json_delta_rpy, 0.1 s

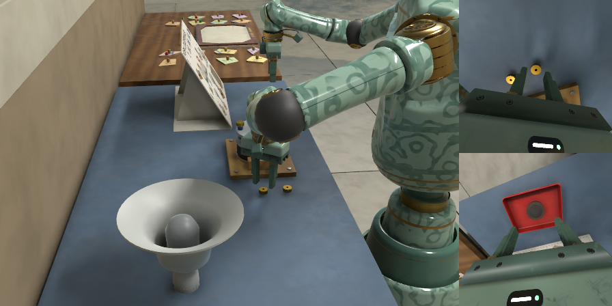R 536 -340 125, 0 0 -100, -35 94 0, 75. L 392 203 37, 0 0 -100, 99 -16 0, 34. Base. Camera 86 1215 688, 32 -82 -47, -93 -36 -1

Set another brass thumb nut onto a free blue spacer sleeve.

{"left": {"position": {"x": 0.4, "y": 0.0, "z": -6.8}}}
